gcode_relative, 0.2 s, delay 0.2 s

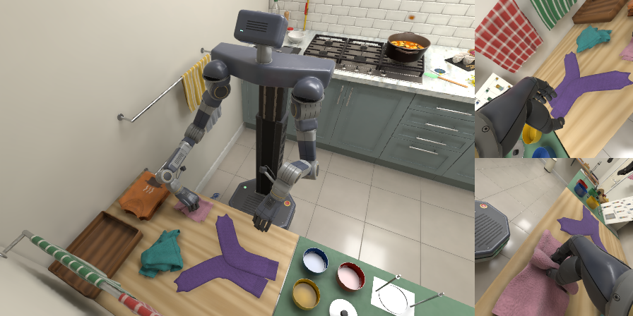R 470 -196 800, 0 0 -100, -2 100 0, 6, tips 14 31 125, 21 52 126, 3 53 126, -13 48 122, -28 49 110. L 486 200 1003, 1 0 -100, -95 32 -1, 47, tips 15 -16 124, 21 -78 125, 4 -78 125, -13 -78 122, -28 -80 109. Base. Camera 918 358 1899, -57 -34 -75, -45 89 -6

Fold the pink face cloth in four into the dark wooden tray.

T1 G91 G1 X0.1 Y-0.1 Z6.9 A0.0 B0.0 C0.0 S0.0
T2 G91 G1 X0.0 Y0.0 Z0.0 A0.0 B0.0 C0.0 S47.2
